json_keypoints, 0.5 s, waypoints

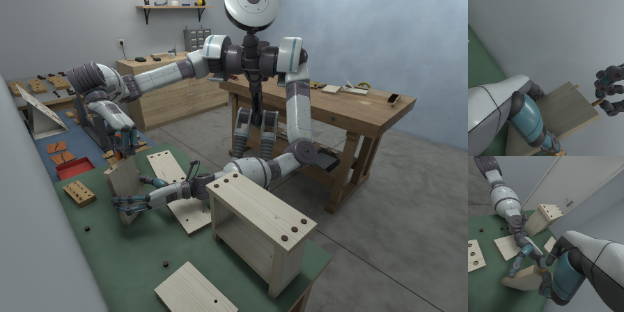R 835 -251 241, 23 -3 -97, 25 97 3, 6, tips 24 39 133, 27 77 135, 9 54 92. L 858 -235 120, -1 -100 2, -100 1 -1, 106, tips 21 1 154, 29 -126 155, 5 -125 155. Base. Camera 1363 277 646, -81 -24 -53, -28 96 0
{"right": {"points": [807.5, -247.4, 357.6, 832.0, -263.8, 240.6, 838.5, -239.0, 241.3], "thumb": [24.2, 39.4, 133.0], "index": [26.6, 76.9, 134.9], "middle": [8.6, 54.1, 92.5]}, "left": {"points": [858.6, -115.3, 117.4, 794.5, -234.7, 119.2, 920.6, -235.8, 119.9], "thumb": [21.0, 1.2, 153.9], "index": [28.7, -125.9, 154.7], "middle": [5.0, -124.6, 155.0]}, "base": [0.0, 0.0, 0.000]}

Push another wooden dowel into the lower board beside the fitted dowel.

{"right": {"points": [833.7, -237.5, 366.5, 832.9, -249.9, 246.5, 839.3, -225.1, 246.6], "thumb": [24.0, 39.0, 133.0], "index": [26.7, 77.6, 134.9], "middle": [8.6, 54.1, 92.4]}, "left": {"points": [858.5, -115.2, 117.8, 801.9, -234.7, 119.7, 913.2, -235.7, 120.3], "thumb": [23.5, -42.2, 152.0], "index": [28.1, -101.6, 158.8], "middle": [6.1, -105.9, 155.1]}, "base": [0.1, 0.1, 0.000]}
